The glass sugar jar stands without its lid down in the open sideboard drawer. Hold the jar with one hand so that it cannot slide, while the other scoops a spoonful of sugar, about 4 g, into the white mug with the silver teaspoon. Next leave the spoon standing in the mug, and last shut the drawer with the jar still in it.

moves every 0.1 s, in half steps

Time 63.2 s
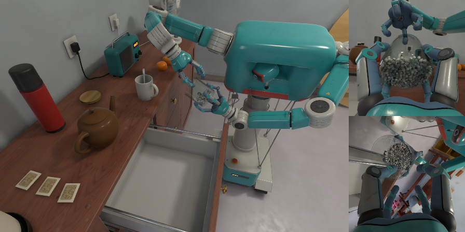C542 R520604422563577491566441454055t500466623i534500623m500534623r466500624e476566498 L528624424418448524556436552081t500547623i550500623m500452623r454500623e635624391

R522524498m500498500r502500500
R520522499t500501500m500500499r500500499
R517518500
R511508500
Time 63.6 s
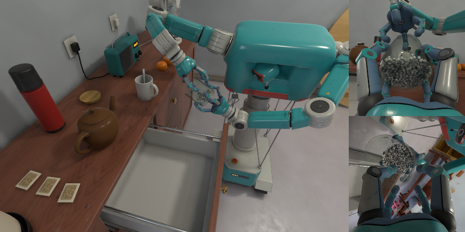C542 R523609422563577491566440454053t500467623i534500623m500533623r467500623e476566497 L528624424418448524556436552081t500547623i550500623m500452623r454500623e635624391

hold
Rm500500501
Rt500504500i496500500m500497501r503500501
Rt500505500i495500500m500496501r504500501
Rt500505500i495500500m500495500
Rt500505500i495500500m500494500r505500500
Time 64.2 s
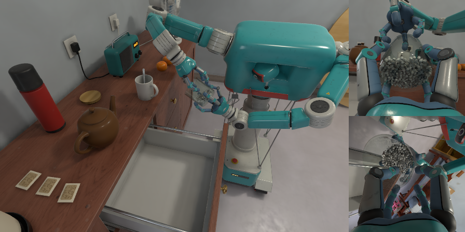C542 R524609422563577491566440454046t500471623i530500623m500530623r470500623e476566497 L528624424418448524556436552081t500547623i550500623m500452623r454500623e635624391

Rt500505500i495500500m500494500r506500500
Rt500505500i495500500m500494500r506500500
Rt500505500i495500500m500494500r506500500
Rt500505500i495500500m500494500r506500500
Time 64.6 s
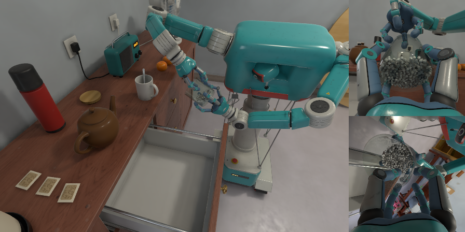C542 R523609422563577491566440454033t500477623i525500623m500524623r475500624e476566497 L528624424418448524556436552081t500547623i550500623m500452623r454500623e635624391

Rt500505500i499500500m500494500r501500499
Rt500505500m500494499r500500499
Rt500505500m500494499
Rt500505500m500494499
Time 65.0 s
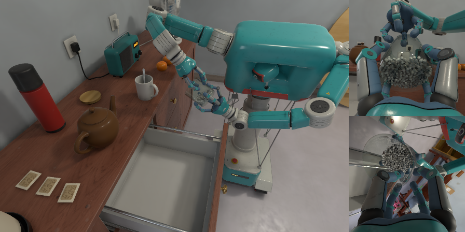C542 R524609422563577491566440454021t500483623i524500624m500517623r475500623e476566497 L528624424418448524556436552081t500547623i550500623m500452623r454500623e635624391

R501498503t500505500m500495500
Rt500505500m500496500
Rt500505500m500496501
Rt500505500m500495500
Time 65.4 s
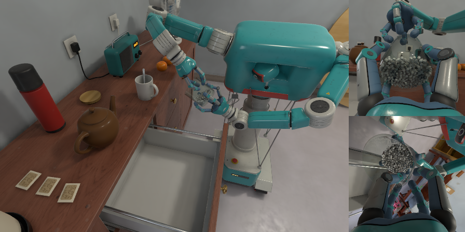C542 R524609422563577491566440454010t500489623i524500624m500512623r475500623e476566497 L528624424418448524556436552081t500547623i550500623m500452623r454500623e635624391

Rt500505500m500495500
Rt500505500m500494500
Rt500500499m500494500
Rm500494500
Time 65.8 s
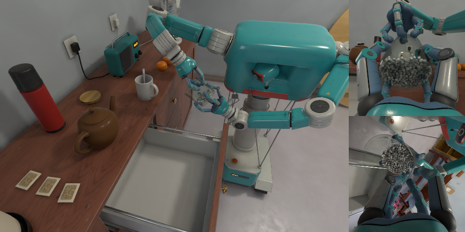C542 R524609422563577491566440454002t500492624i524500624m500507624r475500623e476566497 L528624424418448524556436552081t500547623i550500623m500452623r454500623e635624391

Rt500510494i485500494m500487491r514500494
Rt500520487i473500485m500476480r527500486
Rt500523484i470500482m500473475r530500483
Rt500526481i471500482m500475477r524500486
